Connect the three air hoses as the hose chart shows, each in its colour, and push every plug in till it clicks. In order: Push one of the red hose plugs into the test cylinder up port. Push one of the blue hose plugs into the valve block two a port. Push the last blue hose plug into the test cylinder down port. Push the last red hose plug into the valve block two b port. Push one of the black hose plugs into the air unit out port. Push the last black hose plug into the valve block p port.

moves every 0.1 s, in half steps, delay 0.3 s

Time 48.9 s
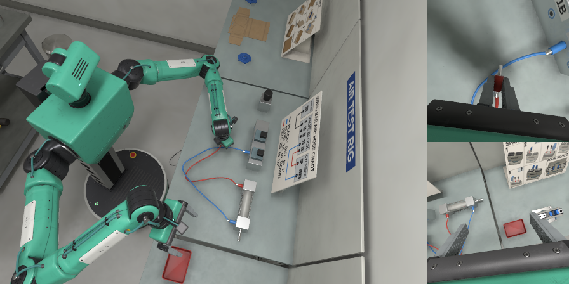C562 R497717283550585482466500406110e398714253 L538816411517598513560500420014e511767496

L520498469501536496500e510496480
L522496470501536496500
L522498472501536496500
L519500473499536494500
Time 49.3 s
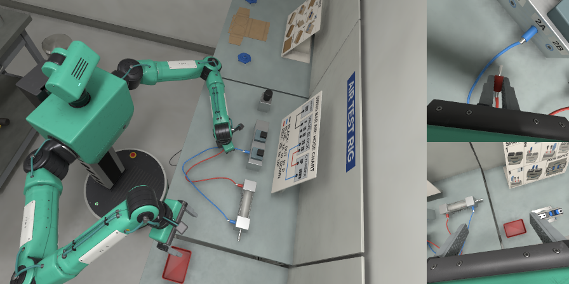C562 R497717283550585482466500406110e398714253 L543816404523597509535500406014e513765492

L519504475499536494500
L520512481501536496500
L519518487501534496500
L518522491499530496500
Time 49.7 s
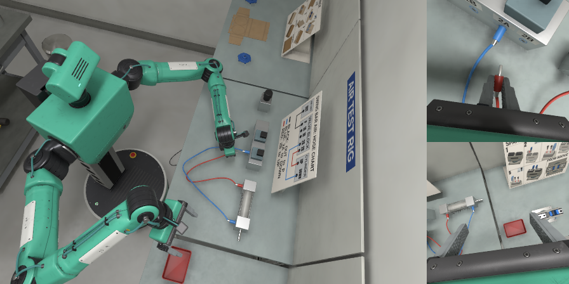C562 R497717283550585482466500406110e398714253 L547816398528596502509500400014e515765489

L520522494499522496500
L517520495498516498500
L511514496
L508508500
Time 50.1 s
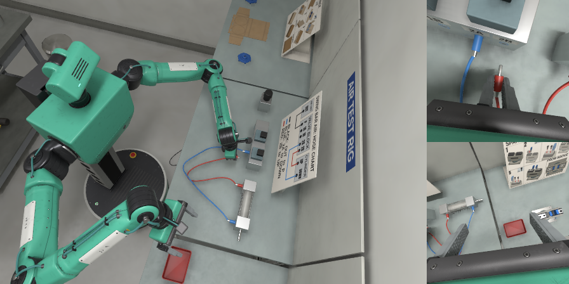C562 R497717282550585482466500406110e398714253 L552820394531595495484500401014e515766488

hold
L500498500
hold
hold
